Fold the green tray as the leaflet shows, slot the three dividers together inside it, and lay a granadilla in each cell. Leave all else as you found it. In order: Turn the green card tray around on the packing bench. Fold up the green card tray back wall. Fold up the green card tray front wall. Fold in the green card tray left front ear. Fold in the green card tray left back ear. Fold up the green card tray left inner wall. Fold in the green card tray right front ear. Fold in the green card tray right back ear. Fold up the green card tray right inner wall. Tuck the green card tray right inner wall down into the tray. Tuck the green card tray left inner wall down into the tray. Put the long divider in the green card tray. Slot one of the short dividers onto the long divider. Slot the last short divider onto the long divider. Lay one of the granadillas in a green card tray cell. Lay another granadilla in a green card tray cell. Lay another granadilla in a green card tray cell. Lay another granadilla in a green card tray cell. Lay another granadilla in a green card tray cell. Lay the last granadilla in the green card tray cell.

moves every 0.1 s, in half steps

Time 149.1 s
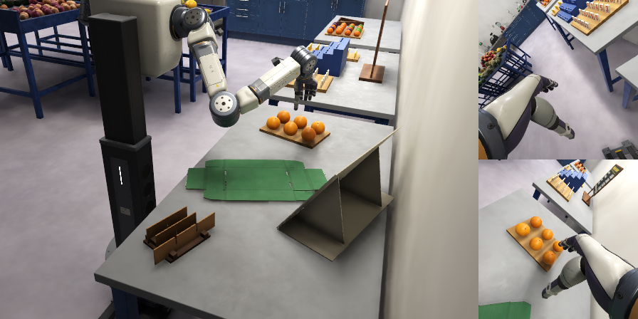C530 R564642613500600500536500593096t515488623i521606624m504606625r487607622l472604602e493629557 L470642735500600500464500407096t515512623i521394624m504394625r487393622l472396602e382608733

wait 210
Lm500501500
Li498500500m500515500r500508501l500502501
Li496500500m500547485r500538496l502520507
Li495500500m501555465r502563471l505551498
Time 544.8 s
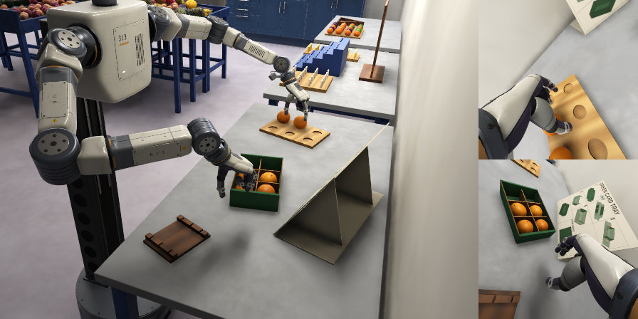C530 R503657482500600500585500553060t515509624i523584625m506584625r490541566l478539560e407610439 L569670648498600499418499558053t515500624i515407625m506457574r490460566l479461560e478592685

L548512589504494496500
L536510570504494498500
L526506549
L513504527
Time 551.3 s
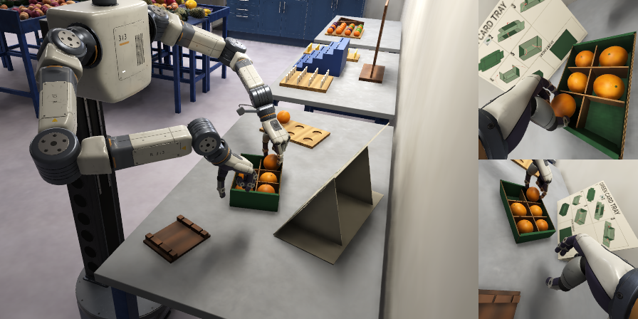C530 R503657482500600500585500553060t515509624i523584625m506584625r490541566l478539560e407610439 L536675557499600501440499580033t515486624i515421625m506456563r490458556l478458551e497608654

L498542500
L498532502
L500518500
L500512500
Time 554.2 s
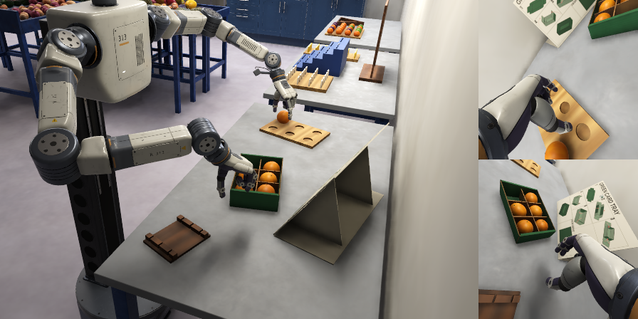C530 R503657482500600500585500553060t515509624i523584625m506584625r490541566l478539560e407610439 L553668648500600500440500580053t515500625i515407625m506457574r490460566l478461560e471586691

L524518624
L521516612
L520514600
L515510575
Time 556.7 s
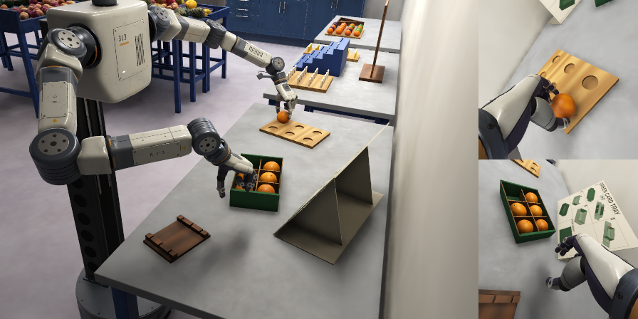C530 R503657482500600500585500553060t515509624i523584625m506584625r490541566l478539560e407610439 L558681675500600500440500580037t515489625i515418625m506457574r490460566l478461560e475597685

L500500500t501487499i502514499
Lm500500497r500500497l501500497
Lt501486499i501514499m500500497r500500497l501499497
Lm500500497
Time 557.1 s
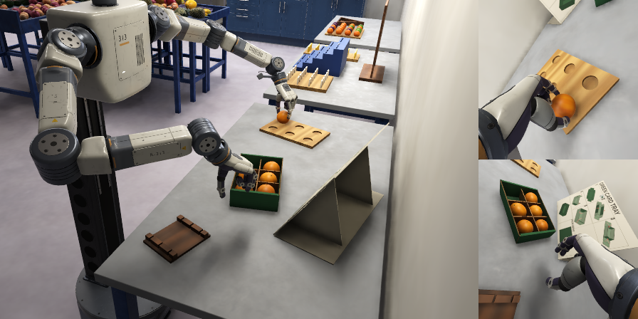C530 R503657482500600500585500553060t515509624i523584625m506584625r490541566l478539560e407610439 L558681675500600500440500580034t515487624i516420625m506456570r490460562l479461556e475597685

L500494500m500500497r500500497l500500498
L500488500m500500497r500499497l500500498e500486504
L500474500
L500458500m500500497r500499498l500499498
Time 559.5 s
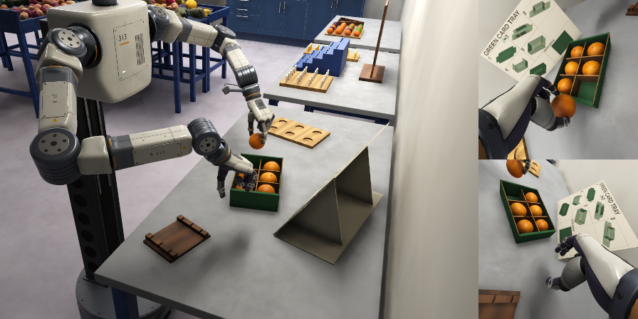C530 R503657482500600500585500553060t515509624i523584625m506584625r490541566l478539560e407610439 L522663575499600500440499580034t515487625i515421626m506455563r490458556l478458551e487601673

L468502413
L475502436
L486500461
L494500485
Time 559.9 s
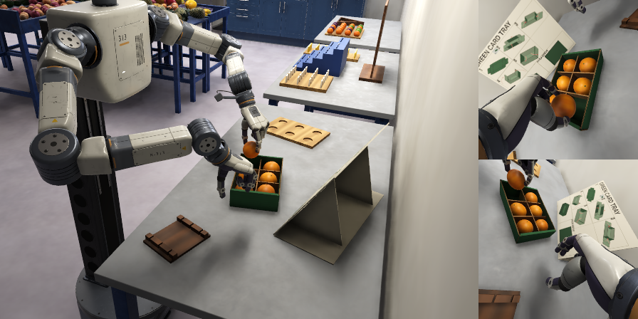C530 R503657481500600500585500553060t515509624i523584625m506584625r490541566l478539560e407610439 L517664561500600500440499580034t515487625i515421626m506455563r490458556l478458551e492607663

L498500496
hold
hold
hold
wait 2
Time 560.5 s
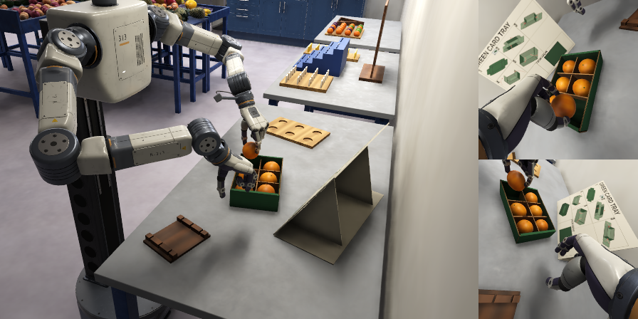C530 R503657482500600500585500553060t515509624i523584625m506584625r490541566l478539560e407610439 L517664560500600500440500580034t515487625i515421626m506455563r490458556l478458551e492607662

L500512500
L500526500
L500542500
L500552498
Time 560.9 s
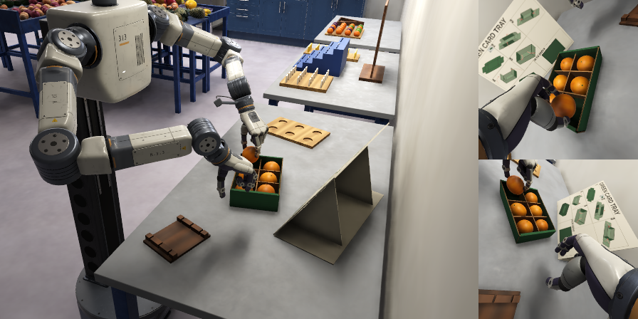C530 R503657482500600500585500553060t515509624i523584625m506584625r490541566l478539560e407610439 L517670560500600500440500580034t515487625i515421626m506455563r490458556l478458551e491609662

L500556500
L498554500
L500542502
L500530500
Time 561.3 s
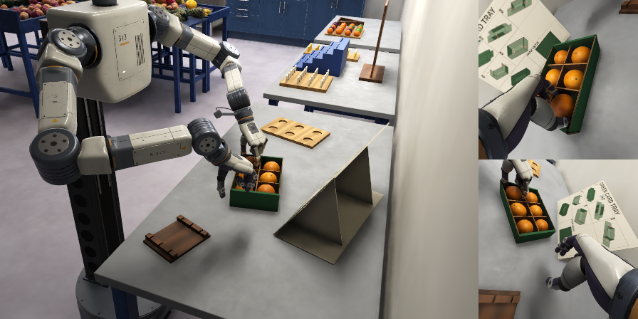C530 R503657482500600500585500553060t515509624i523584625m506584625r490541566l478539560e407610439 L517679560499600500440499580034t515487625i515421626m506455563r490458556l478458551e490614660

L500518500
L500512498
hold
hold
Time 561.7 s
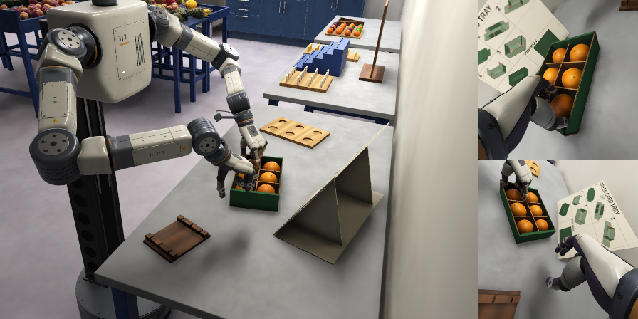C530 R503657482500600500585500553060t515509624i523584625m506584625r490541566l478539560e407610439 L517681560500600500440500580034t515487625i515421626m506455563r490458556l478458551e489615660

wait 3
L500498502t500493499i500506499
L500492502t500501500i500501500
L500474500t500503500i500498500e508484503
L500454500t500505500i501496500e511474507
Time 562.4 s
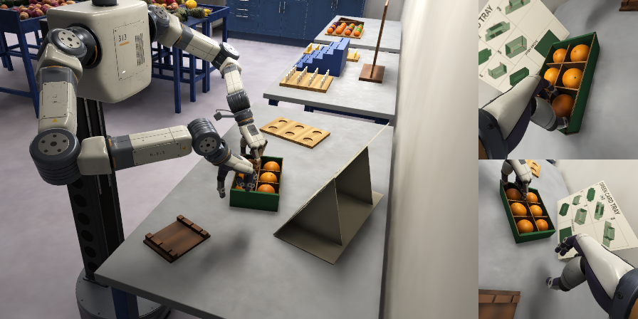C530 R503657482500600500585500553060t515509624i523584625m506584625r490541566l478539560e407610439 L517680560500600500440499580035t516488625i515421626m506455563r490458556l478458551e490614660

L499426506t500511500i500488500m500501503r500501502l501501502
L496408517t500510500i500488500m500501507r500501504l500501503
L491410543m500501508r501503505l501502506
L486428570m500500506r500501506l500501504
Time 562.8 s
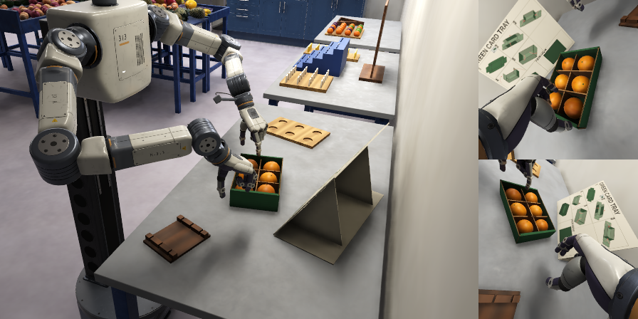C530 R503657481500600500585500553060t515509624i523584625m506584625r490541566l478539560e407610439 L516664564500600500440500580051t516499625i515408626m506457569r490459560l478460554e490606665

L481446595m500500504
L479458601t499500500m500500503r500499503l500500502
L481466595r500500502
L483472580r500500502
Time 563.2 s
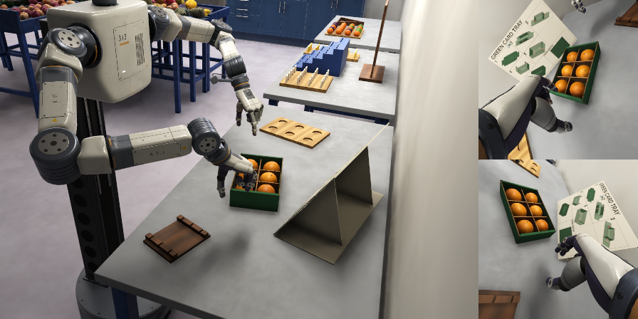C530 R503657482500600500585500553060t515509624i523584625m506584625r490541566l478539560e407610439 L512655582500600500440500580053t515500625i515407626m506457574r490460564l478460558e480594682

L487478562l501500501
L491486543r500500501
L497492525l500500501
Ll500501501
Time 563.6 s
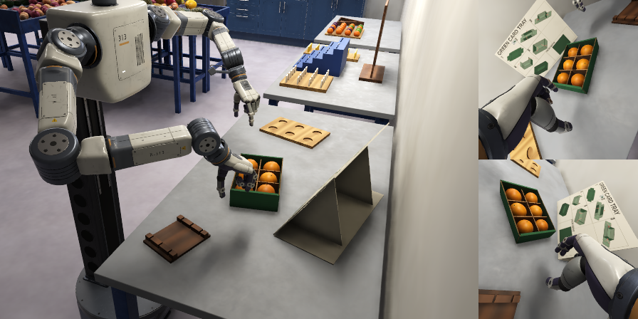C530 R503657482500600500585500553060t515509624i523584625m506584625r490541566l478539560e407610439 L510651592500600500440500580053t515500625i515407626m506457574r490460566l479460559e472587690

hold
hold
hold
hold
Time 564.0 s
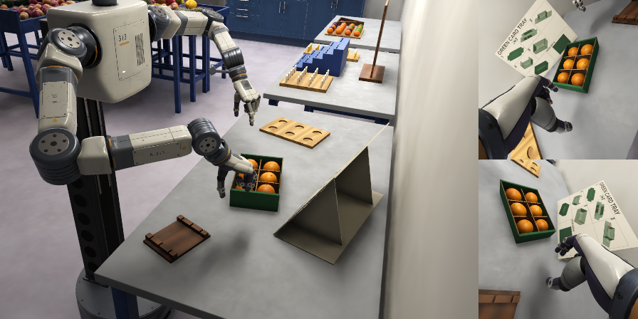C530 R503657482500600500585500553060t515509624i523584625m506584625r490541566l478539560e407610439 L510651592500600500440500580053t515500625i515407626m506457574r490460566l478461559e472587690

hold
hold
hold
hold
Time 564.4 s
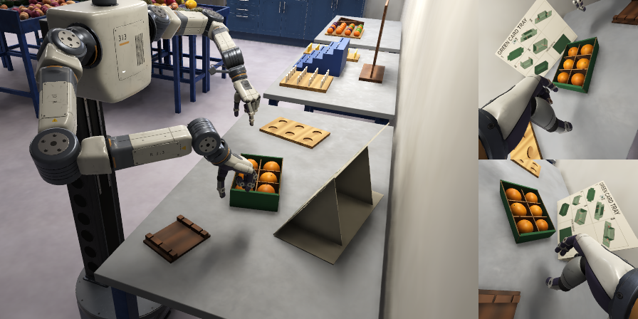C530 R503657482500600500585500553060t515509624i523584625m506584625r490541566l478539560e407610439 L510651592500600500440500580053t515500625i515407626m506457574r490460566l478461559e472587690

hold
hold
hold
hold
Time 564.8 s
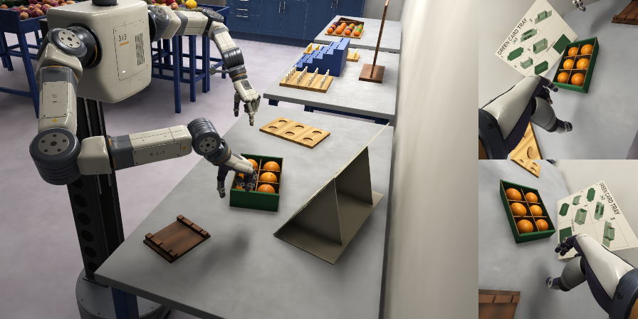C530 R503657482500600500585500553060t515509624i523584625m506584625r490541566l478539560e407610439 L510651592500600500440500580053t515500625i515407626m506457574r490460566l478461559e472587690

done
